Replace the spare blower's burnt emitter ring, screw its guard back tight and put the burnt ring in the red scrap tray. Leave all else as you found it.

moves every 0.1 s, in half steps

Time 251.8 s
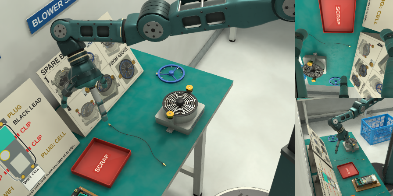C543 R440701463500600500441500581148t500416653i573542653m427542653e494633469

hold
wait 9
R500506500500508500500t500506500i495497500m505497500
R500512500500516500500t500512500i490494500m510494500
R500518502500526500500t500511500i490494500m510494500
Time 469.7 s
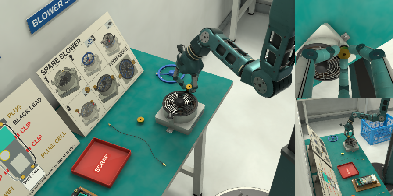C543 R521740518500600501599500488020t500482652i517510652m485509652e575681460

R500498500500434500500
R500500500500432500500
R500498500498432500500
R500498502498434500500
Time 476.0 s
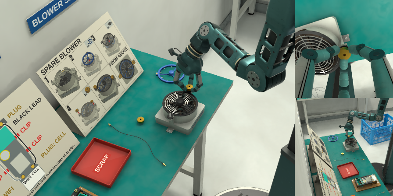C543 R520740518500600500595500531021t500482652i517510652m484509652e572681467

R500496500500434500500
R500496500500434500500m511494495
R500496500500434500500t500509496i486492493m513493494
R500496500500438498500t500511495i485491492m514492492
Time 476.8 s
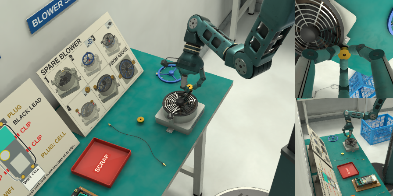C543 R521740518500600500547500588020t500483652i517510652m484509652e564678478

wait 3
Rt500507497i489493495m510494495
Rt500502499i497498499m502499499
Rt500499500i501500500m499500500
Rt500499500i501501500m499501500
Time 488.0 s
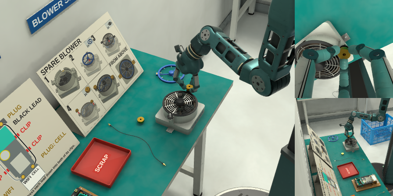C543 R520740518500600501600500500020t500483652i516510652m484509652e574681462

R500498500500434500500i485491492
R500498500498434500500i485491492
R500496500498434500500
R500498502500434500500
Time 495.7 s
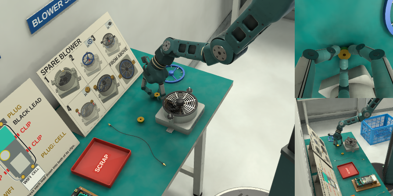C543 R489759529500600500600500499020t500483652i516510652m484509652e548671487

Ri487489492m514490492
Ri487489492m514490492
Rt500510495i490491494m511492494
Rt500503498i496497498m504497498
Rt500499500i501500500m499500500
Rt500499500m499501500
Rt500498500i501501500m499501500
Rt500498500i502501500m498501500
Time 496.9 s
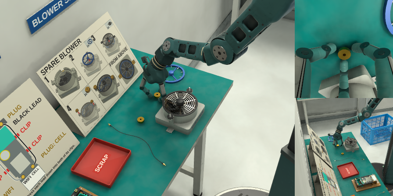C543 R489759529500600500600500499038t500473652i524514652m476514652e548671487

hold
hold
R502486500
R502470500
R500452498
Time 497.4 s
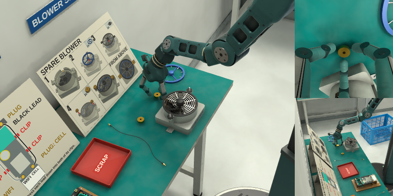C543 R489757529500600500600500499039t500472652i524514652m476514652e549672486

R500440496
R504436494
R508440490
R514442484500500500500
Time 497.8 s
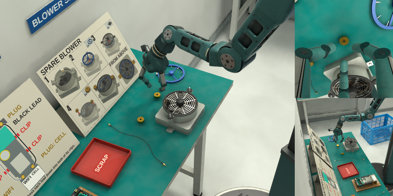C543 R489745528500600500600500499039t500472652i524514652m476514652e554675481

R520444478
R528454468
R534466458
R538478454
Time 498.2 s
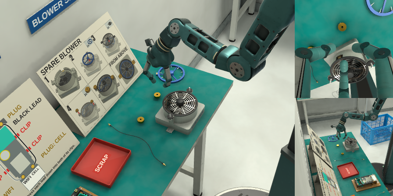C543 R495733521499600500600501499039t500472652i524514652m476514652e560678474

R540486452
R540492450
R540496450
R540500452
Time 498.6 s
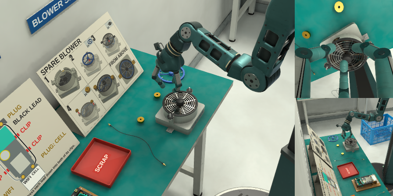C543 R503731512499600501600501499039t500472652i524514652m476514652e570681465

R540506456
R532512466
R522514476
R510508488
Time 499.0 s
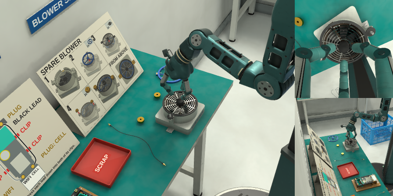C543 R511733503499600500600501499039t500472652i524514652m476514652e577681458

hold
hold
R500500500
hold
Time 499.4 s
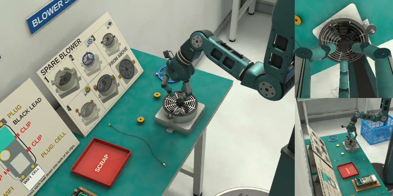C543 R511733502500600500600500499039t500472652i524514652m476514652e578681458

R500504498
R500508498
R500510498
R500512500
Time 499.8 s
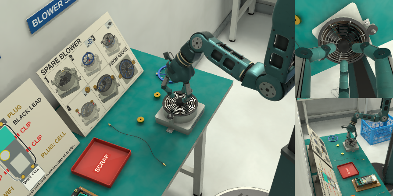C543 R511735502500600500600500499039t500472652i524514652m476514652e578681457

R500512500
R500512500
R500512498
R500512498
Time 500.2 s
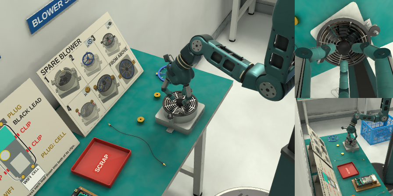C543 R511737502500600500600500499039t500472652i524514652m476514652e578681457

R500512500
R500512500
R498512500
R498510498
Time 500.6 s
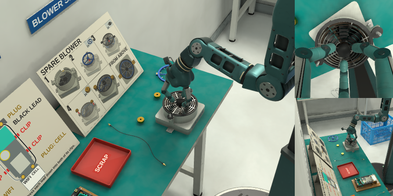C543 R511740501500600500600500499039t500472652i524514652m476514652e578681457

R500510498
R502508500
R500506500
R500502500
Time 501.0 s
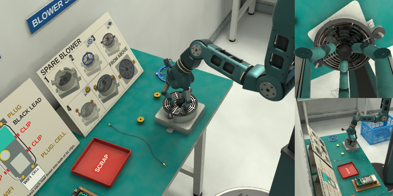C543 R511742501500600500600500499039t500472652i524514652m476514652e578681457

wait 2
Rt500503500i498499500m503499500
Rt500505500i496498500m504498500
Rm504498500
Rt500504500i496498500m504498500
Rt500504500i496498500m504498500
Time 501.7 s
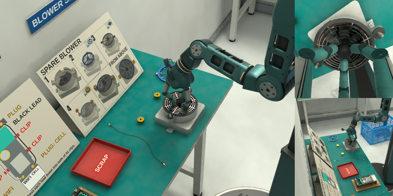C543 R511742501500600500600500499029t500477652i520512652m480511652e578681457

Rt500504500i496498500m504498500
Rt500499500i500500501m504498500
Rt500501499i498499499m501499499
Rt500506497i492495496m507496496
Rt500511496i486492493m513493493
Ri488493494m511493494
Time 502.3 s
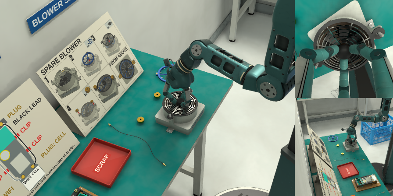C543 R511742501500600500600500499023t500480652i518510652m484509652e578681457

Rt500509497m511494495
hold
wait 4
R500498500
R500496500
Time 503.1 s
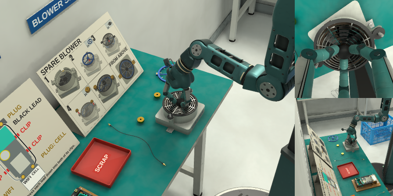C543 R511741501500600500600500499023t500480652i518510652m484509652e578681457

R500492500
R500490500
R500488500
R500488500
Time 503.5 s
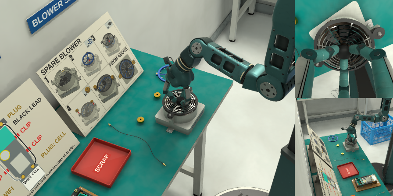C543 R511739501500600500600500499023t500480652i518510652m484509652e578681457

R498488500
R498488500
R498490500
R500490500
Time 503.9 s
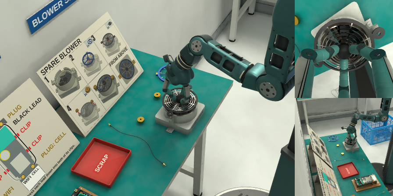C543 R511737501500600500600500499023t500480652i518510652m484509652e578681457

R500488500
R500488500
R500492500
R500496500
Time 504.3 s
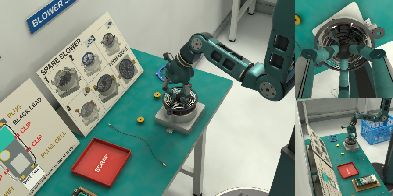C543 R511735501500600500600500499023t500480652i518510652m484509652e578681457

R500498500
hold
hold
R506496510500498500500t500509496i489495495m510495495
R514494522500496500500
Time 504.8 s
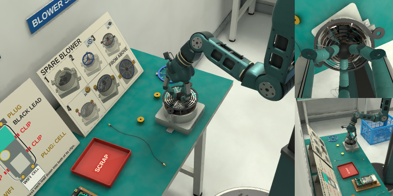C543 R512734503500600500600500500023t500480652i518510652m484509652e578681457

R522492534500494500500
R528492544500492500500i488495495m510495495
R530494548500490500500
R532498548500490498500i488495495m510495495
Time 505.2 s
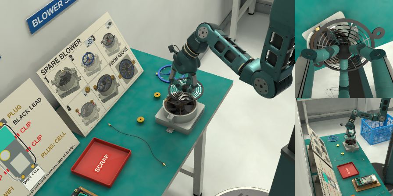C543 R518733512499600500600501507023t500480652i518510652m484509652e575681460

R530502548500490498500i488495495
R530502548500490500500i488495495
R530502546500488500500i488495495
R532500546500488498500i488495495
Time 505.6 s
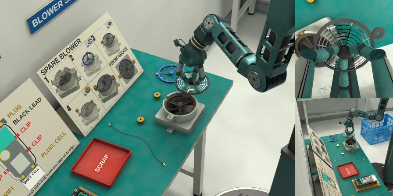C543 R523734521499600500599501514023t500480652i518510652m484509652e573681465

R532498550500490498500i488495495
R532500550500490500500i488495495
R532504550500488500500i488495495m510495496
R530506548500488500500i488495495m510495496
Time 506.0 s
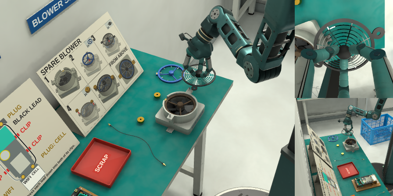C543 R531734533499600500597501523023t500480652i518510652m484509652e571680474

R528510548500490498500t500510496i488495495m510495496
R526518546502490498500i488495495m510495495
R520532534i488495495m511495495
R514546518500496500500t500510495i487495494m511495494
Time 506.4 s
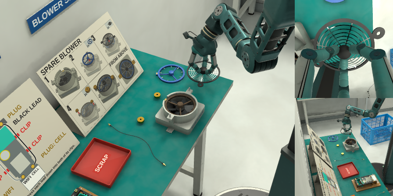C543 R536739541500600500596500529023t500480652i518510652m484509652e570678482

R508554508t500511494i485494493m513494493
R502556502t500513494i484493492m514493493
R500556500t500513494i483493492m515493493
R500556498i483493492m515493493
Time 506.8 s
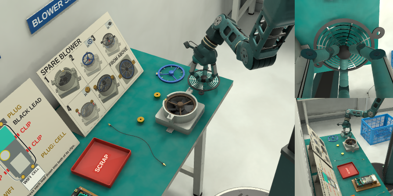C543 R537752541500600500596500529022t500481652i518510652m484509652e570677485

R500544498i483493492m515493493
R500530498i483493492m515493492
R500514500i483493492m515493492
Rt500509496i488496495m510496495
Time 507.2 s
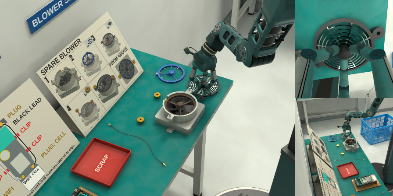C543 R537757541500600500596500529022t500481652i518510652m484509652e569676487

Ri488496495m510496496
R502500498i488496495m510496496
Ri488496494m510496495
R500500500i488496495m511496495
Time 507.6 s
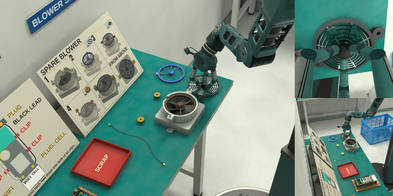C543 R537757541500600500596500529023t500481652i518510652m484509652e569676487

R498502502i488496495m511496495
Ri488496495m511496495
R500504500i488496495m511496495
R500504500i487496495m511496495
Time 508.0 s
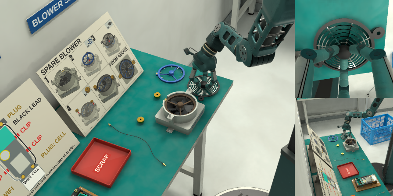C543 R537758541500600500596500529023t500481652i518510652m484509652e569676487

R500504500i487496495m511496495
Ri487496494m511496495
R500504500i487496494m511496495
R498504500i487496494m511496495
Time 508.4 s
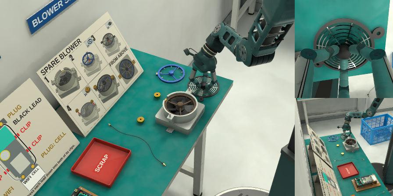C543 R537759541500600500596500529023t500481652i518510652m484509652e569676488

R498504500i487496495m511496495
R500504500i488496495m511496495
R500500500t500511495i486496494m513495494
Ri485495493m513495494
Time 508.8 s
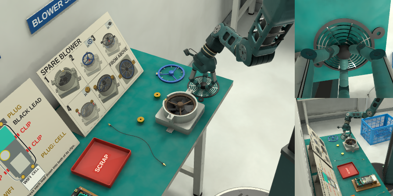C543 R537759541500600500596500529023t500481652i518510652m484509652e569676488

Ri485495493m513495494
Ri485495493m513495494
Ri485495493m513495494
Ri485495493m513495494
Rt500509496i488496495m511496495
Rt500503498i495499498m504498498
Rt500499500i501500500m499500500
Rt500499500
Rt500499500i501501500m499501500
Rt500498500i502501500m498501500
Rt500495500i504502500m495503500
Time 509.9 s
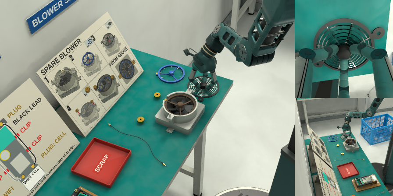C543 R536759541500600500596500529027t500478652i519511652m482511652e569676488

Rt500495500i505503500m494503500
Ri505503500
Ri504502500m497502500
hold
